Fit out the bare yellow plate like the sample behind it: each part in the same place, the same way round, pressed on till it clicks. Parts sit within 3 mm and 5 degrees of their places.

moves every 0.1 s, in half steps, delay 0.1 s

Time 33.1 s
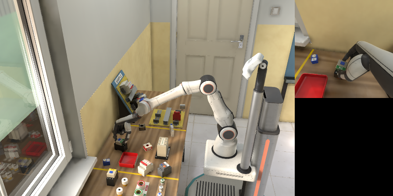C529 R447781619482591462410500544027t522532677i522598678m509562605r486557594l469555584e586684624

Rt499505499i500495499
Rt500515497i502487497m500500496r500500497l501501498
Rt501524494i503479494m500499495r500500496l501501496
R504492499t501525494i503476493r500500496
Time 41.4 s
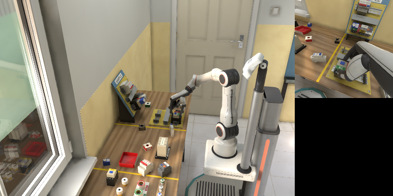C529 R547779692492590458402501521026t523533677i522596678m509564589r486561579l469560572e619677631

Rt500499500i500502500
Rt500498500i500502500
Rt499492500i500510500m500498506r500498505l501498504
Rt498486500i499517500m500497510l500499505
R502498498t498487499i499518499m500497511r500498510l501497508
Rt499495500i499508500m499500509r500498507l500499504
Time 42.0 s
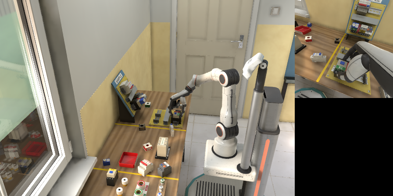C529 R547779692492590458402501521038t522525677i522607678m509562594r486559583l469558575e619677631

Rt500501500i500499500m499501506r500500505
R500500500m500501504r500500503l500500502
Rr500500503
Ri500499500l501500502
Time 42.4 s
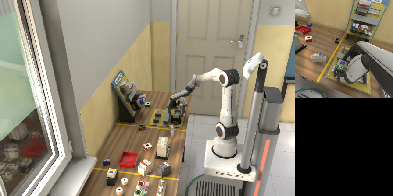C529 R547779692492590458402501521046t521520677i521613678m509562604r486558590l469557580e619677631

Rm500500501r500499502l501500502
R500500500
R500494500l500499502
R500482498
R498462492
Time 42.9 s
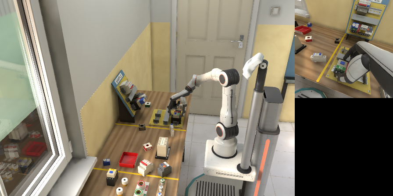C529 R547779692492590458402501521045t521521677i521612678m509562605r486557594l469557583e619677631

R493446485499500504500l501499501
R475446461503498512500
R452464423509494523500
R438480397515486531500
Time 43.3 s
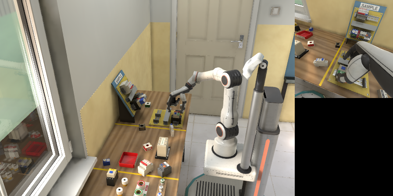C529 R544769688488590459402496520045t521521677i521612678m509562605r486557594l470555585e622676624

R435488392523476538500
R433494392527470537500
R430496391526466533500
R430496391525466529500
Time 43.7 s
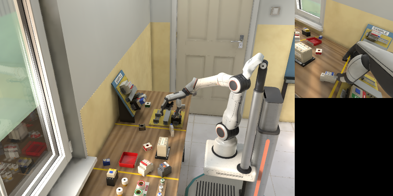C529 R528766666471591471404470501045t521521677i521612678m509562605r486557594l470555585e630677610

R428498391524466525500
R428498389521464522500
R426498391521464520500
R426498391520466518500
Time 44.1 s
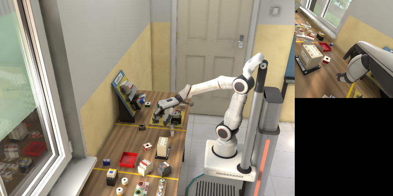C529 R512765642462590479415458469045t521521677i521612678m509562605r486557594l470555585e634677611

R426498390518468516500
R426498390518468516500
R426500391520468516500
R426500391520470514500
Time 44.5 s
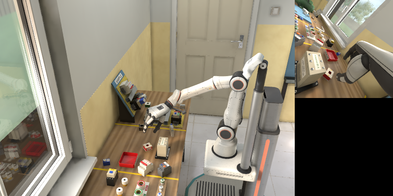C529 R496765618458589484431457442045t521521677i521612678m509562605r486557594l470555585e629676618

R426500391519470512500
R426498388521470510500
R426500388522472507500
R426500390523474503500
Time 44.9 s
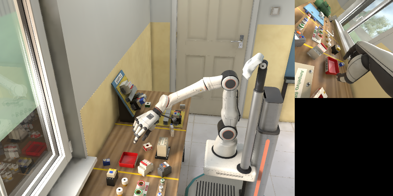C529 R479765595455589489449465421045t521521677i521612678m509562605r486557594l470555585e615676621

R424500388524474497500
R427498395521476493500
R431500403518478490500
R438500414515480486500
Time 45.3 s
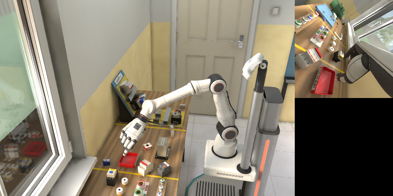C529 R463766571460592498465482408045t521521677i521612678m509562605r486557594l470555585e594681617

R445502426511484485500
R451502437507488484500
R457502444505492485500
R462506449503494485500
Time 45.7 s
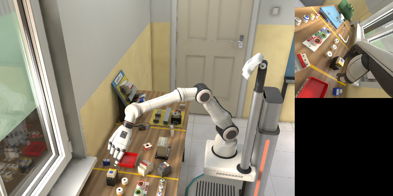C529 R451766555472596503475496403045t521521677i521612678m509562605r486557594l470555585e573692609

R468510456498496484500
R472512467497500488500
R486514483499500494500
R496510493498500498500
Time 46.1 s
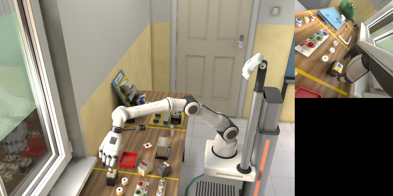C529 R444769545484599504478501403045t521521677i521612678m509562605r486557594l470555585e557708602

R500504500498500500500
hold
hold
R502498502
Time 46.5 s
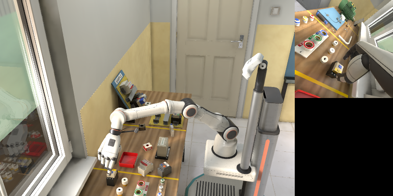C529 R443771544485599504478500402045t521521677i521612678m509562605r486557594l470555585e555711602

hold
R500506502t500505500i500495500
R497518503
R495530503t500505500i500495500
R495536503t500505500i500495500
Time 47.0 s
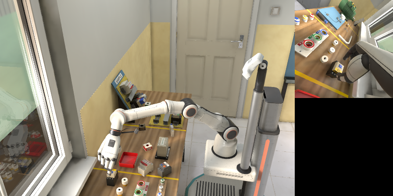C529 R443773544485599504478500402040t521524677i521608678m509562605r486557594l470555585e555711602

R495532503i500495500
R497526503t500505500i500495500
R498516502t500505500i500495500
R500506502t500505500i500495500
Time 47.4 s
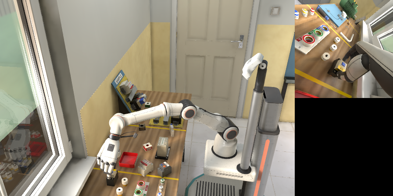C529 R441780544485599504478500402032t521529677i521603678m509562605r486557594l470555585e553713602

R502500500t500501500i500495500
Rt500502500i500499500
Rt501508499i501494499m500500498r500500498l500501499
R502500502m500500496r500501497l500501497
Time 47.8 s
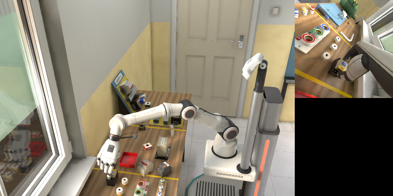C529 R441781544485599504478500402030t521530677i522600678m509562605r486557594l470555585e553713602

Rm500500496r500501496
Rm500500497l501500497
Rm500500498r500500498
R502496502
R502488502
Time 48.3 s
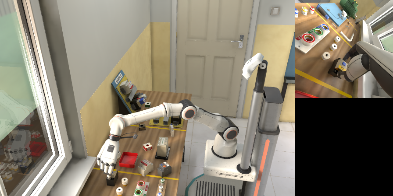C529 R441781544485599504478500402030t521530677i522600678m509562601r486558589l470556581e553713602

R503460503498502500500
R503418505498506502500t500508499i500494499
R505388515500514508500t500507499i500493499m500500499r500501499l500501499
R510384528501520512500t500506499i500494499m500500498r500501498
